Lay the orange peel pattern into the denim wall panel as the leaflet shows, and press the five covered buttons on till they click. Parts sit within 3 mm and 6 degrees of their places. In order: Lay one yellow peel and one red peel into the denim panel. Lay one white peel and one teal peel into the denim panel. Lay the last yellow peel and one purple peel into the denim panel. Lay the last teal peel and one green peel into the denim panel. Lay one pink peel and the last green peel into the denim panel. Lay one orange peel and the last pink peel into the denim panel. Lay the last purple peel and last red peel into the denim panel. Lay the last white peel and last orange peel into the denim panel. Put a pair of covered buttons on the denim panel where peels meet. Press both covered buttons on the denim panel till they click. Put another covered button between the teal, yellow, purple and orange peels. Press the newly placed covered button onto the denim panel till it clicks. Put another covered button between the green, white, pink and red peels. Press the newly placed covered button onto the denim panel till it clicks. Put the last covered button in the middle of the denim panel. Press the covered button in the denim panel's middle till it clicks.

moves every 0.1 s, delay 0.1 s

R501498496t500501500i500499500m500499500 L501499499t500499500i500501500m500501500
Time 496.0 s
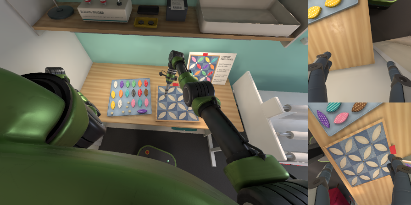C562 R527678377500600500535500594126t500425646i512574647m488574647e544598311 L345684350500600500465500406126t500575645i512426647m488426647e412636305

R500501500503503500500t500509500i500491500m500491500 L505502508506499504500t500491500i500509500m500509500
R499506506506508499500t500512500i500488500m500488500 L512506523514498510500t500488500i500512500m500512500
R498511508507512498500t500511500i500489500m500489500 L527508534523494513500t500489500i500511500m500511500
R498513504506515497500t500510499i500490499m500490499 L542506540530489514500t500489500i500511500m500511500
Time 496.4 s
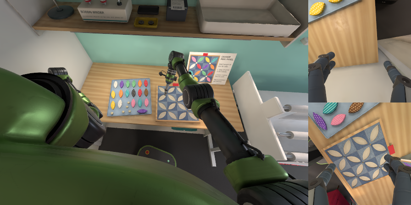C562 R527680379501600504540496592112t500435646i512564647m488564647e545601310 L348686355493599509466507406112t500566646i512436647m488436647e415637304

R498513498504516496500t500511500i500489500m500489500 L556501536533483510500t500489500i500511500m500511500
R498513494502517496500t500511500i500489500m500489500 L565496530533479505500t500489500i500511500m500511500
R497513495502518497500t500512500i500488500m500488500 L570491521532477500500t500489500i500511500m500511500
R496513496503520498500t500511500i500489500m500489500 L572489514531475495500t500489500i500511500m500511500
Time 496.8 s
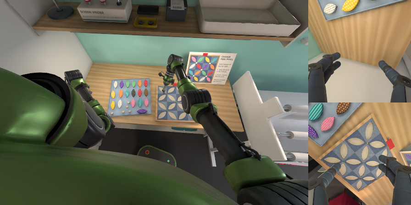C562 R526685380507600507557490581087t500447646i512551647m488551647e544607307 L366686369476587542483539410087t500553646i512448647m488448647e430647294

R494514497504522499500t500511500i500489500m500489500 L573488508529472490500t500489500i500511500m500511500
R494515496504524499500t500511500i500488500m500488500 L574488504527469485500t500489500i500511500m500511500
R493516495504526500500t500512500i500488500m500488500 L574493500522465479500t500489500i500512500m500512500
R491516493503528501500t500504499i500497499m500497499 L574501498516462473500t500499500i500501500m500501500
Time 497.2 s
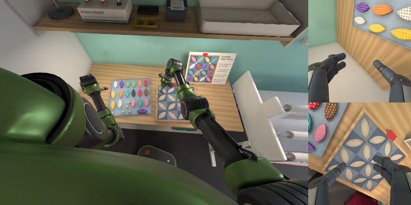C562 R524690380511599508577486562060t500461646i512538647m488538647e544614302 L392682373466572560519568429062t500540646i512461647m488461647e443653280

R489515491502530502500t500514497i500490498m500490498 L572511498508460468500t500491498i500508499m500508499
R488513489501530504500t500504499i500497499m500497499 L569521498499459465500t500495500i500504500m500504500
R487511487501530505500t500513498i500490499m500490499 L566529499490459464500t500491498i500507499m500507499
R487510486500528506500t500498501i500501501m500501501 L564533499482461465500t500481495i500515497m500515497
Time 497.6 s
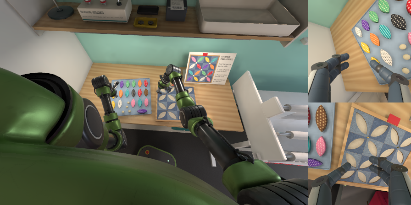C562 R520696377511599506594487530042t500471644i512530646m488530646e544623296 L416686373467580549572555458047t500532645i512468647m488468647e448654273

R486508486499527507500t500497501i500501501m500501501 L563530500476462466500t500495499i500504499m500504499
R485506486498526508500 L562525502473463468500t500505502i500497501m500497501
R487504487498521508500t500497501 L553517505476469474500t500511503i500493502m500493502
R490503489498515506500 L539509508484477481500
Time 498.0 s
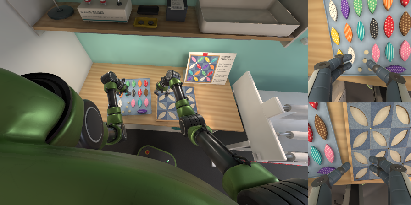C562 R514699372504600501600496498043t500469645i512530646m488530646e544631287 L439697372488599512599513490037t500527645i512473646m488473646e447653282

R495501493499508504500 L523503507492486489500
hold
hold
L500500499500499499500
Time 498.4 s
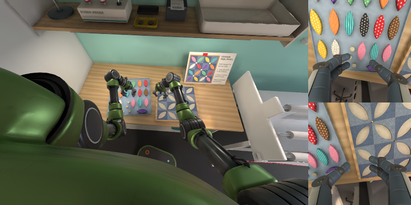C562 R512699370500600500599500488044t500468646i512530646m488530646e545634283 L447699374500600500600500506044t500532645i512470647m488470647e447651288

hold
hold
hold
L501498499
R501498498
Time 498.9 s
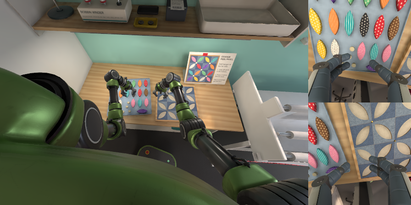C562 R512699370500600500599500488044t500468646i512530646m488530646e545634283 L447699374500600500600500507044t500532645i512470647m488470647e447651289

L501498498
hold
R501499498
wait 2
B501501501
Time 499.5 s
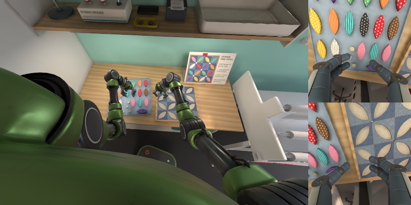C562 R512699370500600500599500488044t500468646i512530646m488530646e545635283 L447699374500600500600500507044t500532645i512470647m488470647e447651289

B504508505
B511521511
B518534518
B523544524
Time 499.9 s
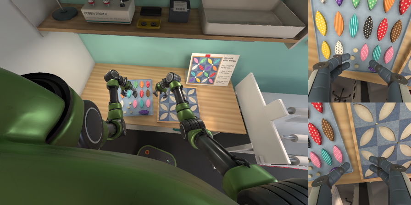C562 R511698372499600500599501488044t500468646i512530646m488530646e544635284 L446698376500600501600500507044t500532645i512470647m488470647e446652290

B525549527
B526550527
B524546525
B519538521
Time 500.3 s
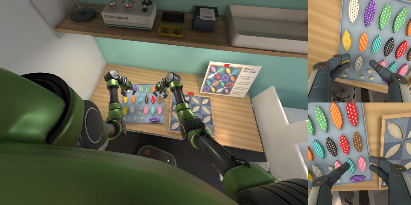C563 R513699369500600499599500488044t500468646i512530646m488530646e548634279 L448700374501600499600499507044t500532645i512470647m488470647e450651285

B513526515
B506512508
hold
hold
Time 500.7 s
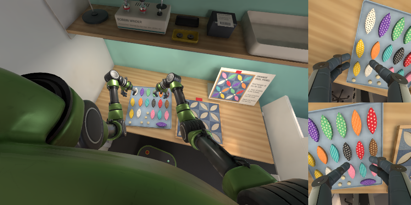C562 R514699369500600500599500488045t500468646i512530646m488530646e547635280 L449699373501600500600499507044t500532645i512470647m488470647e449652286

hold
hold
hold
hold
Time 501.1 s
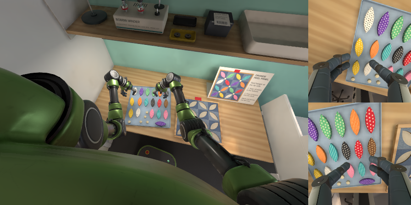C562 R512699371500600500599500488045t500468646i512530646m488530646e544635284 L447699375500600500600500507044t500532645i512470647m488470647e446651289

hold
hold
hold
hold
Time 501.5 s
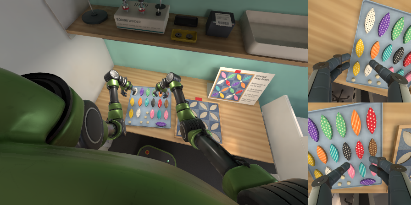C562 R512699370500600500599500488045t500468646i512530646m488530646e545635283 L447699374500600500600500507044t500532645i512470647m488470647e447651288

hold
hold
R500503499e500503502 L500503499e500503501
R501510498e500510501 L501510499e500511501
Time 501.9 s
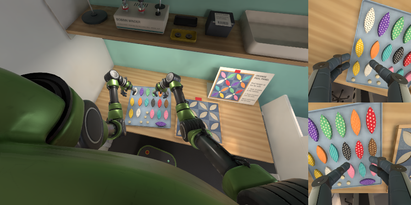C562 R512699370500600500599500488045t500468646i512530646m488530646e545635283 L447699374500600500600500507044t500532645i512470647m488470647e447651289

R501520498e500518501 L501519498e500519501
R501527498e500523502 L501526498e500524501
R501529499e500524503 L501529499e500526501
R500528499e500524502 L500529499e500526501
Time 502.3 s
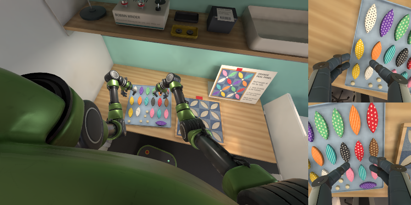C562 R512700370500600500599500488045t500468646i512530646m488530646e545634283 L447700374500600500600500507044t500532645i512470647m488470647e447650289

R500524499e500524502 L500525499e500525501
R500518499e500524501 L500518498e500525502
R501509498 L501509498
hold
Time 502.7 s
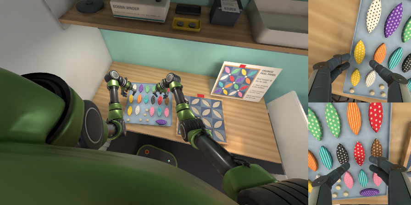C562 R512700370500600500599500488045t500468646i512530646m488530646e545634283 L447700374500600500600500507044t500532645i512470647m488470647e447650288

hold
hold
hold
R500500499
R500503499 L500502499
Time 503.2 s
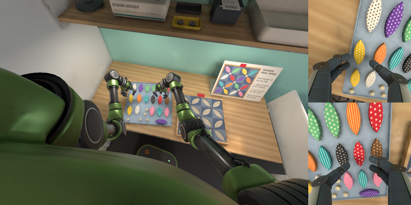C562 R512699370500600500599500488045t500468646i512530646m488530646e545635283 L447699374500600500600500507044t500532645i512470647m488470647e447652289

R500515500 L501511499
R499528501 L502521498
R499536501 L502527498
R500535500 L502527499
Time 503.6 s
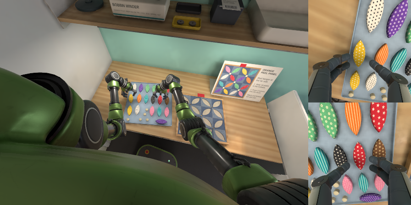C562 R512706371500600500599500488045t500468646i512530646m488530646e545634284 L448704374500600500600500507044t500532645i512470647m488470647e447652288

R501528499 L501522499
R501519498 L501515498
R501511498 L501508498
R500505498 L502503499
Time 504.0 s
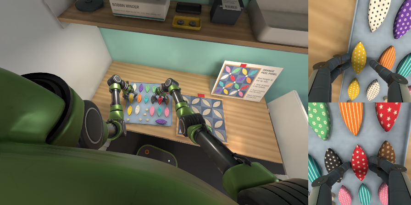C562 R512715371500600500599500488045t500469645i512530646m488530646e544630288 L448712374500600500600500507044t500532645i512470647m488470647e447652288

L509501500
L516500501
L518500501
Rt500499500 L514500500
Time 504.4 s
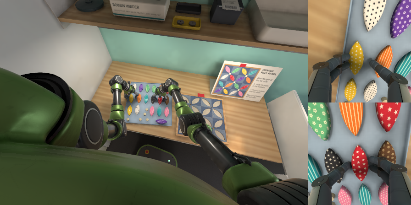C562 R512715371500600500599500488045t500469645i512531646m488531646e544630289 L451712375500600500600500507045t500532645i512470647m488470647e447652289

L504501500
Ri500500501m500500501 L496502499
L493504499
L495506499
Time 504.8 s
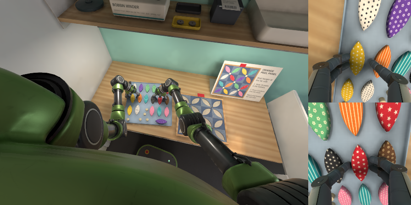C562 R512715371500600500599500488045t500469645i512530646m488530646e544630289 L452713375500600500600500507045t500532645i512470647m488470647e448652289

L498505500
Rt500499501 L500504500
L500504499
L500504499
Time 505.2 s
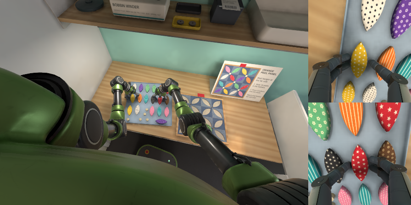C562 R512715371500600500599500488045t500469645i512530647m488530647e544630289 L451715375500600500600500507045t500532645i512470647m488470647e448652289

Rt500498501 L500504499
R501505498
Rt500498500 Li500499500
Lm500499500
hold
R500504498500499500500t500504500i500495500m500495500 L501503499t500495500i500504500m500504500
R500502498t500505500 L501502499
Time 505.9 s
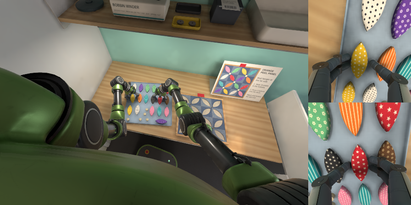C562 R512715372500600500599500488045t500468645i512530647m488530647e544629290 L451715375500600500600500507044t500531645i512470646m488470646e447652290

R500500498 L501501499
Rt500505500i500495500m500495500 L501501499500500500500t500495500i500505500m500505500
R501498498t500501500i500499500m500499500 L501498498i500505500
R501490498t500513497i500490498m500490498 L501490498m500505500
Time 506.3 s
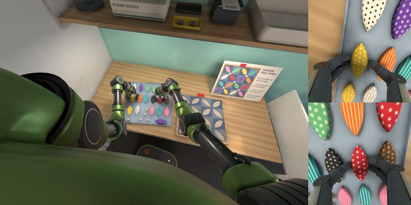C562 R512715371500600500599500489038t500471646i512526647m488527647e544630289 L451715375500600500600500507039t500528645i512472646m488472646e448652289

R501479497500501500500t500522492i500483495m500483495 L503479501500497500500t500489497i500507498m500508498
R501469497500505500500t500521492 L512468513500485500500t500483494i500512496m500512496
R501466496500509500500t500513496i500488497m500489497 L524465527500471500500
R501470496500514500500t500510497i500489497 L536469541500457500500t500485495m500512497
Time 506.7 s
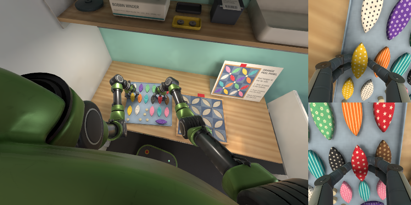C562 R512709370500600500599500487032t500476644i512524647m488525647e544633285 L452709376500600500599500512033t500525645i512475646m488475646e448652288

R501477496500517500500i500490497m500490497 L543476549500449500500t500486496
R501486496500518500500t500510497 L546484554501444500500i500512497
R500491496500517500500m500491497 L545490552501446500500
R500496496500513500500i500491497 L536495541502458500500
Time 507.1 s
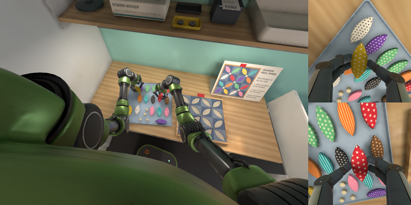C562 R512701370500600500595500468033t500475645i512524646m488525646e545638279 L466700392499600498577502564032t500524645i512475646m488474646e452650295

R500498497500509500500 L525497527503473500500
L512498512502486500500
Rt500512497i500489497m500489497 L505498504
Rt500513496 Lt500487496i500511497m500511497
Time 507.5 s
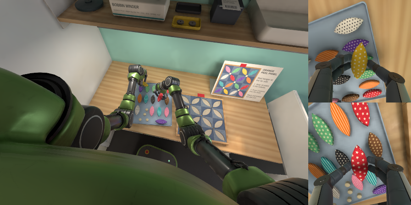C562 R512700369500600500590500456033t500475645i512524646m488525646e544639276 L475699404500600500545500589032t500524645i512475646m488475646e456647302

hold
hold
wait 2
R501499498 B500497496
B500489485
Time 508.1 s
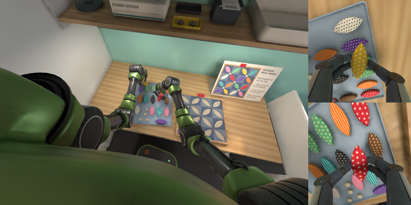C562 R512700369500600500590500456033t500475644i512524646m488525646e545639276 L476699404500600500544500590032t500524645i512475646m488475646e457647302

B501478470
B501467456
B500458445
L504498498 B499451435
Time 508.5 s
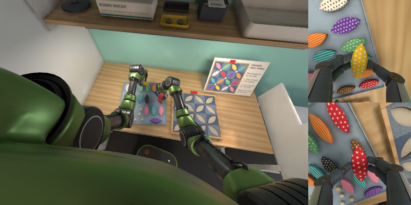C562 R514700368501600500590499456033t500475644i512524646m488525646e548640275 L478700404501600500544500590032t500524645i512475646m488475646e460647301

B499447429
B499446427
B499446428
B499449431
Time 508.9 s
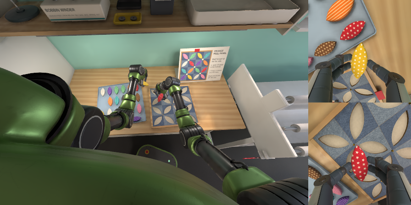C562 R512700368500600500590500456033t500475644i512524646m488525646e544640275 L476699404500600500544500590032t500524645i512475646m488475646e456647301

B500455438
B500463449
B500472462
B500482476
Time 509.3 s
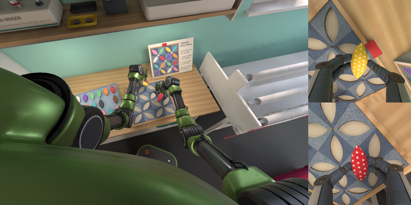C562 R511700369499600500590500456033t500475644i512524646m488525646e543640276 L475699404500600500544500590032t500524645i512475646m488475646e455647302

hold
hold
hold
hold
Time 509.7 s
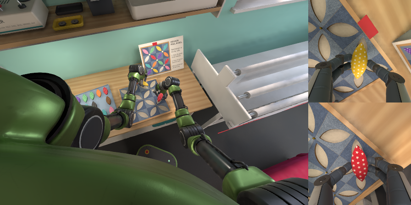C562 R511699369500600500590500456033t500475644i512524646m488525646e544639277 L475699404500600500544500590032t500524645i512475646m488474646e455647303

hold
hold
hold
hold
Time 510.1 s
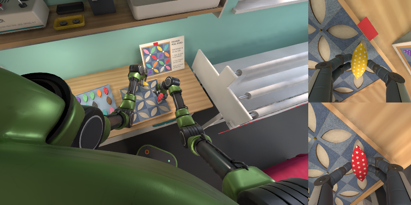C562 R512700369500600500590500456033t500475644i512524646m488525646e545639276 L476699404500600500544500590032t500524645i512475646m488475646e457647302

hold
hold
hold
hold
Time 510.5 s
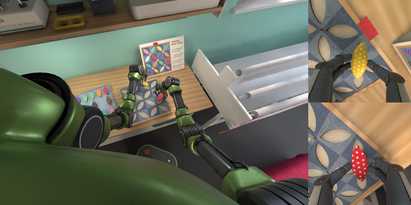C562 R512700369500600500590500456033t500475644i512524646m488525646e545639276 L476699404500600500544500590032t500524645i512475646m488475646e457647302

R502509502505502498500 L501508502502499505500
R502518505509503496500 L501518505504498509500
R502526505508503496500 L501525505504498509500
R502525503506502497500 L500525503503498506500
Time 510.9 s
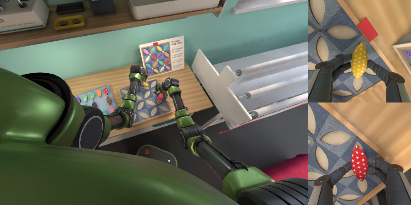C562 R512702370502600504589500455033t500475644i512524646m488525646e544640275 L476702405495600502543501590032t500524645i512475646m488475646e457646303

R501520501 L500520501
R501514500 L500514499
R500508499t500512497i500488497 L501508499501500500500
hold
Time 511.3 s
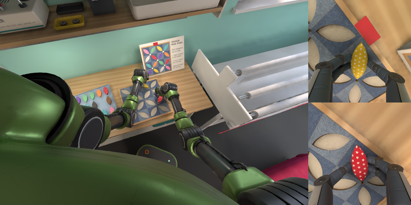C562 R513710371505599509588500453033t500475644i512524646m488525646e544641274 L476710406490599504541501591032t500524645i512475646m488475646e458646303

R500501497 L502501498
R499500496 L503499497
hold
L502499498
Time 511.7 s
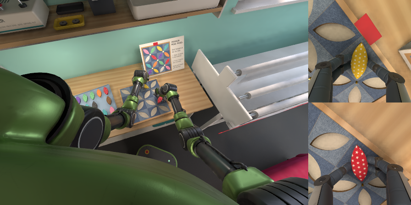C562 R512712371505599509588500453033t500474645i512524646m488525646e544641274 L476711406490599504541500591032t500524645i512475646m488474646e459646303

hold
hold
Rt500506499i500495499m500495499 Lt500494499i500506499m500506499
R501500499t500501500i500499500m500500501 Lt500501500i500501500m500501500
R501499499t500499500i500501500m500502500 Lt500501500i500498500m500498500
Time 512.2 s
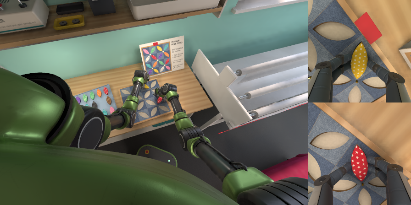C562 R512712371505599509588500453033t500474645i512524646m488525646e544641274 L476711406490599504541500591033t500525645i512475646m488474646e459646302

R501497499t500497500i500503500m500503500 L500497499t500502500i500497500m500497500
R501491499499500501500t500497500i500504500m500504500 L500491499499500498500t500503500i500496500m500496500
R499484498497499502500 L499483498499502496500
R489476496495496503500i500504500 L491476494497511495500t500503500
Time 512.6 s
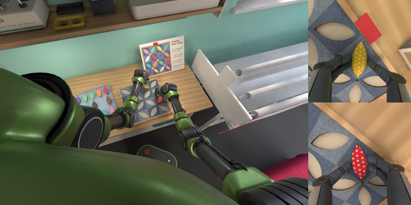C562 R512710370504600508588500453040t500471645i512527647m488528646e544641274 L476710406492600504542500591040t500528645i512472646m488471647e458646303

R477473493494492503500t500499500m500502500 L481473489496523495500t500502500
R465476490494488502500t500499500 L471476484496535496500t500502500i500499500
R458481488496485501500t500499500 L465481480497543496500
R454487487497484501500t500499500 L463488478498547497500
